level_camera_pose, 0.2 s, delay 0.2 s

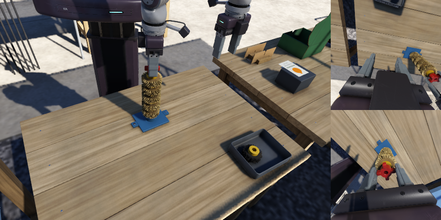R -13 403 591, 0 100 0, 10 0 -99, 51. L 224 358 645, 1 100 -1, -86 0 -52, 60. Base. Camera 1414, 5 71 70, 100 -7 0
R497601398500600500510500401051 L556590411501600499414500448060 B500500500

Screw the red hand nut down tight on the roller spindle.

R497601398500600500516500401066
